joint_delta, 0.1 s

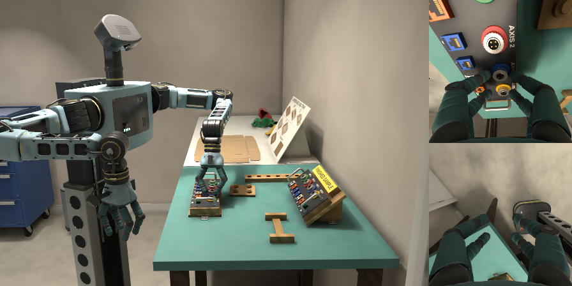R joints 102 93 -106 122 87 -87 -145, 364 -390 111, 0 0 -100, -99 11 0, 38, tips 18 -27 131, 19 27 131, -19 26 131, -19 -26 131. L joints 82 44 -98 120 -103 62 93, 398 54 58, 9 -31 -95, 96 27 0, 30, tips 19 23 131, 19 -23 131, -19 -23 131, -19 23 131. Torso joints 717. Base. Camera 951 -1045 561, -42 87 -26, 90 43 -3

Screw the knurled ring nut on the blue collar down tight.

R500500500500500500500501i500501500m500500500r500500500 L475481508543346566934489t500495500i500506500m500505500r500495500 B500500500
